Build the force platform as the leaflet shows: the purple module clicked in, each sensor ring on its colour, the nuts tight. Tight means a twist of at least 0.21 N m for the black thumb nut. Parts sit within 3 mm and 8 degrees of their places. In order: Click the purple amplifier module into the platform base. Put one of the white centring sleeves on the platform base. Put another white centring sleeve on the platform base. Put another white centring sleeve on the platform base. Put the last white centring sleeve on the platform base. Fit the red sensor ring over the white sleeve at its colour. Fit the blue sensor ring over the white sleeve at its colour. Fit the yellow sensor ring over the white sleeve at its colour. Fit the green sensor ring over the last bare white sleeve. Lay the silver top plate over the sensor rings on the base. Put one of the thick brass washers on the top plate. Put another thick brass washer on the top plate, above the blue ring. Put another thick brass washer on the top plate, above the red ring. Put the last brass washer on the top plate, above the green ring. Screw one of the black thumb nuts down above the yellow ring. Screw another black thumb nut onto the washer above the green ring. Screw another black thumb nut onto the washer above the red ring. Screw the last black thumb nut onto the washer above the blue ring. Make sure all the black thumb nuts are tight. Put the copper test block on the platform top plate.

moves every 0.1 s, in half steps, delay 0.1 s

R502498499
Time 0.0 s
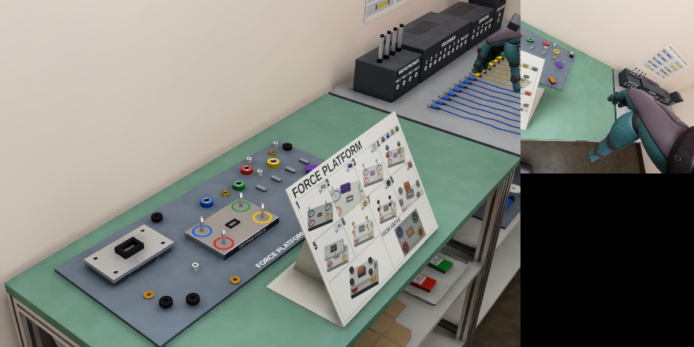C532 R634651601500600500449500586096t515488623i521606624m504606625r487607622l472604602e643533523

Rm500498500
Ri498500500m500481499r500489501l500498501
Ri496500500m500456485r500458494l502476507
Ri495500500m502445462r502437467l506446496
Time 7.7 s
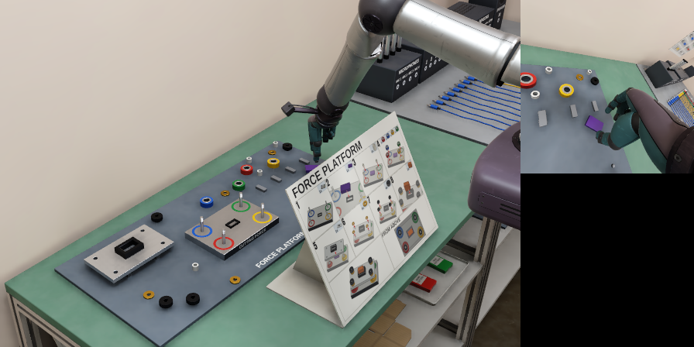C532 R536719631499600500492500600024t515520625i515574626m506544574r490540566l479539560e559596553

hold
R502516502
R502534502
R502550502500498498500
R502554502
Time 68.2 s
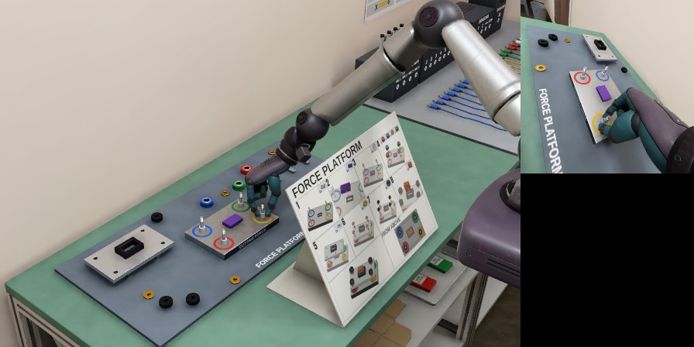C532 R502725572501598479400500496002t516535624i516557625m506545562r490543556l478541551e591612578

Rt501514495
hold
hold
Rt500509497i501491497
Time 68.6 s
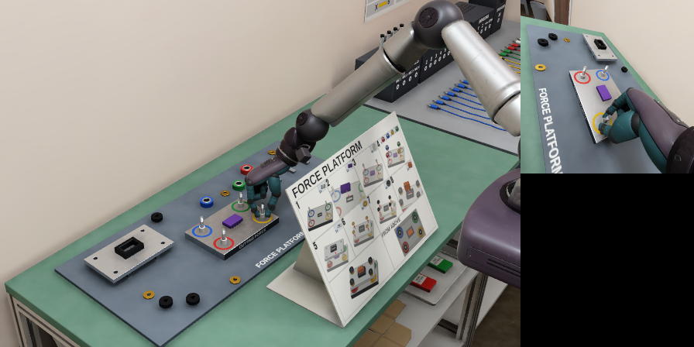C532 R502726572501598479400500496002t516535624i516557625m506545562r490543556l478541551e591613578

Rt500502499i500498499
Rt500498500i500502500
Rt501497500i500503500
Rt500494500i499507500m500500501r500499501l500500501
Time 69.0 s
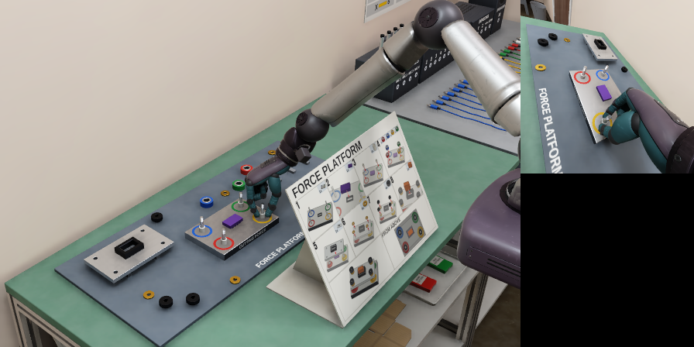C532 R502726572501598479400500496004t516533624i516559625m506545562r490543556l478541551e591613578

Rt500482500i499519500m500499505r500498503l500500503
Rt499486500i499516500m500499504r500496505l500499503
Rm500499507r500498506l501498505
Rm500500506l500499503
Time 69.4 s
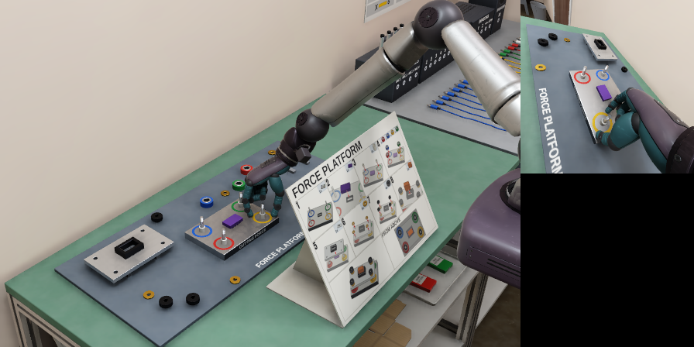C532 R502726572501598479400500496027t515518624i515576625m506544567r490540560l478541554e591613578

Rm500500506l500500503
Rm500500504r500500502l500500502
Rr500500502
R502492500r500500502
R502472500r500500502l500500501
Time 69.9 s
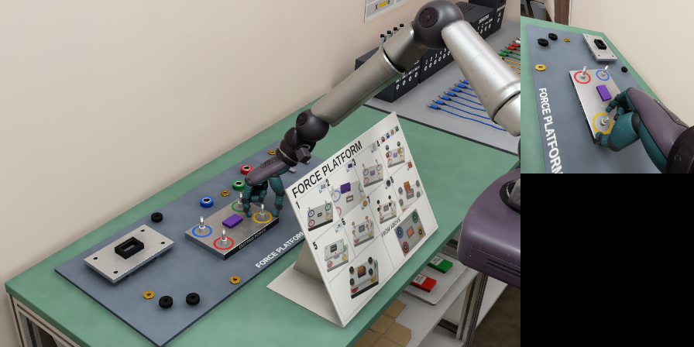C532 R502726572501598479400500496029t515517624i515577625m506544574r490540564l478540558e591613578

R501446506502500500500
R498418527504502501500
R492410558508506501500l501499501
R485430597510510501500
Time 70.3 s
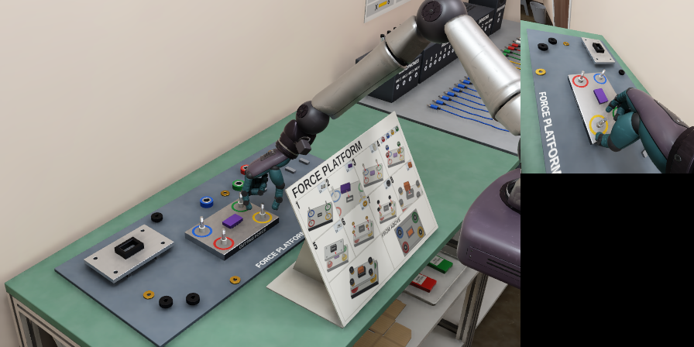C532 R502719573501598480400500497029t515517624i515577625m506544574r490540566l478540559e592608576

R477458628512512500500
R476480647514512500500
R473492655514512500500
R475496657516512500500
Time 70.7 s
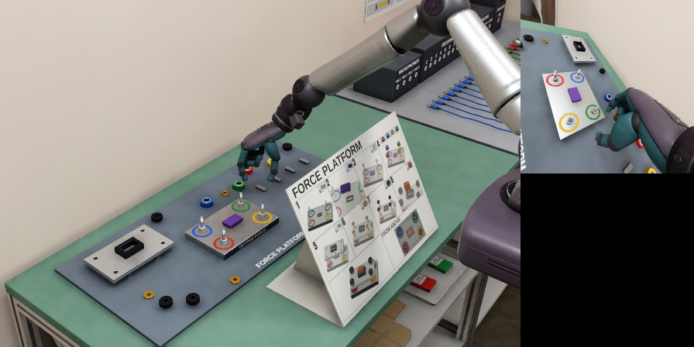C532 R499711591499599486400500502029t515517624i515577625m506544574r490540566l479539560e591605575

R475500655516514498500
R476510649516514498500
R478526632514512498500
R485542595512510500500
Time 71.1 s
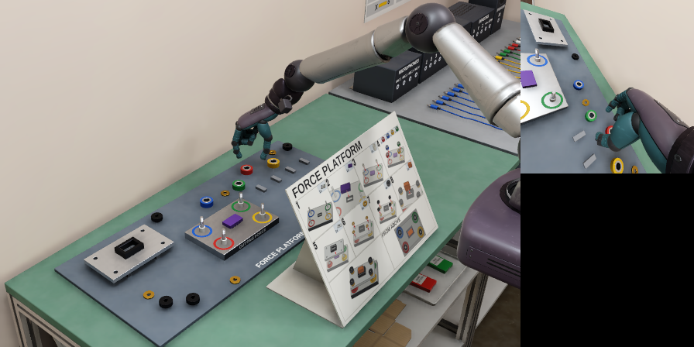C532 R494711616500600494400500509029t515517624i515577625m506544574r490540566l479539560e586616576

R492550558510508501500
R496538527
hold
hold
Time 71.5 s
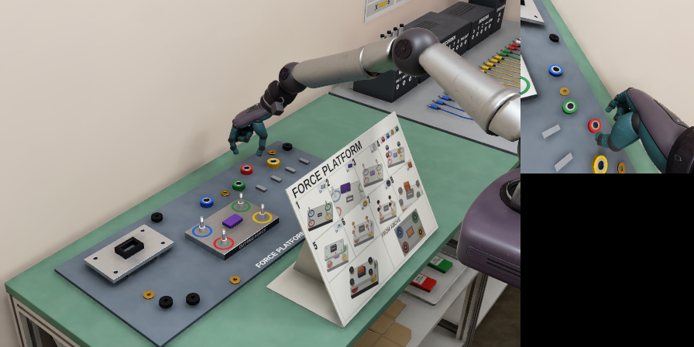C532 R492718628500600499401500514029t515517624i515577625m506544574r490540566l479539560e581628577

hold
hold
R502516498
R502534498
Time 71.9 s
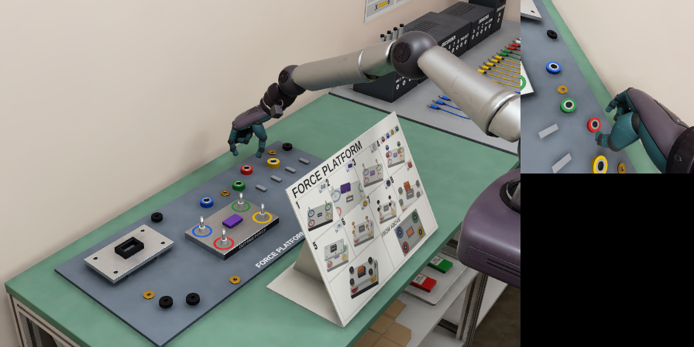C532 R492719629500600500401500514029t515517624i515577625m506544574r490540566l479539560e581629577

R502550498
R502554498
R502546498
R502534498
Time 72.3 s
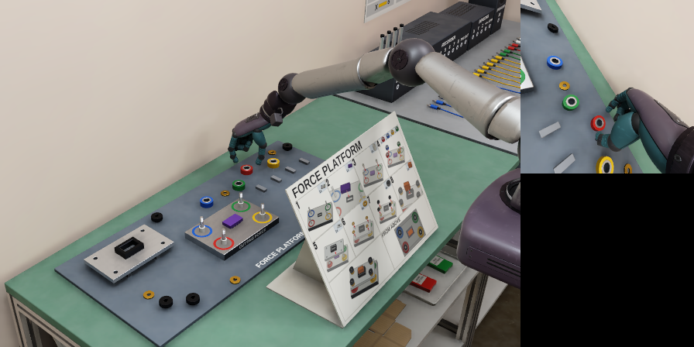C532 R492726629500600500401500514029t515517624i515577625m506544574r490540566l479539560e580634578

R502520498
hold
hold
hold
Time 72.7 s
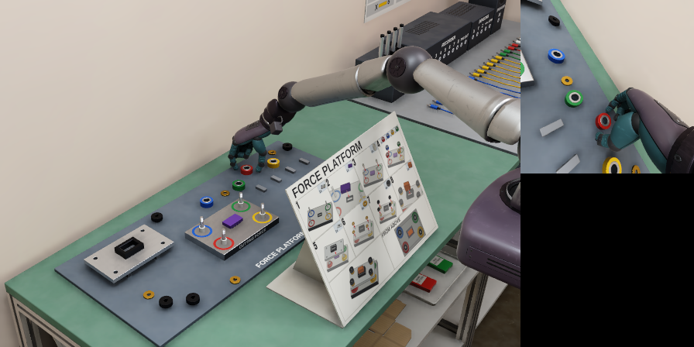C532 R492730629500600500401500514029t515517624i515577625m506544574r490540566l479539560e580638578

hold
Rt500505500i500495500
hold
Ri500495500
Rt500504500i500495500
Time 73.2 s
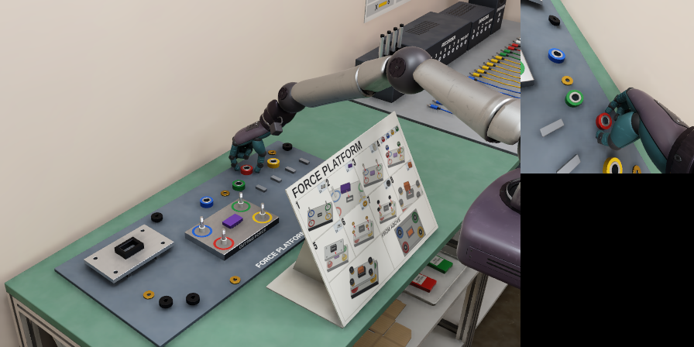C532 R492730629500600500401500514024t515520624i515574625m506543574r490540566l479539560e580638578

Ri500495500
Rt500503500i500495500
Rt500503500i500499500
Rt500504500
Rt500505499i501493498r500500499l500500499
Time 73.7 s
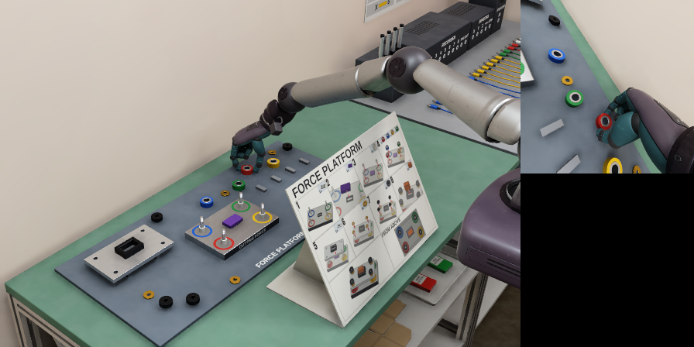C532 R492730629500600500401500514018t515524624i515569626m507543574r490540566l479539560e580638578

R502498500t501510498i502486497m500500497r500500497l500500498
Rt501515496i503481495l501500497
Rt501516496m500500497r500500497
Rt501517495i502483495m500500497r500500497l501501497
